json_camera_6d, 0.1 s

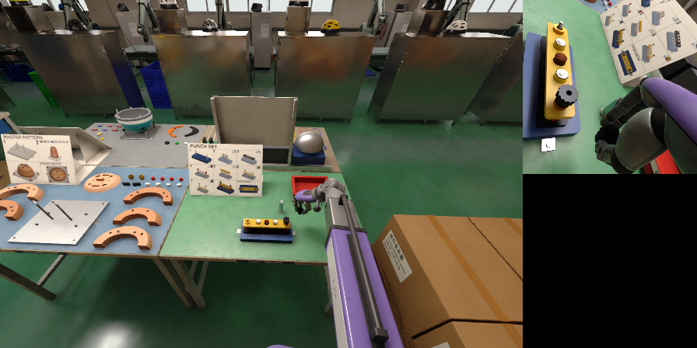R 179 170 964, -1 76 65, -77 -42 48, 19, tips 13 30 121, 21 62 123, 4 67 124, -12 58 120, -28 61 107. Base. Camera 894, 0 -75 -66
{"arm": {"position": [0.179, 0.170, 0.964], "rotation": [-0.638, 0.495, -0.590, -0.770, -0.419, 0.482], "gripper": 0.019, "thumb": [0.013, 0.030, 0.121], "index": [0.021, 0.062, 0.123], "middle": [0.004, 0.067, 0.124], "ring": [-0.012, 0.058, 0.120], "little": [-0.028, 0.061, 0.107]}, "base": [0.000, 0.000, 0.000]}

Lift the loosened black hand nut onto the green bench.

{"arm": {"position": [0.216, 0.198, 0.995], "rotation": [-0.892, 0.295, -0.342, -0.451, -0.586, 0.673], "gripper": 0.005, "thumb": [0.015, 0.045, 0.116], "index": [0.020, 0.055, 0.122], "middle": [0.004, 0.056, 0.120], "ring": [-0.012, 0.058, 0.120], "little": [-0.028, 0.061, 0.107]}, "base": [0.000, 0.000, 0.000]}
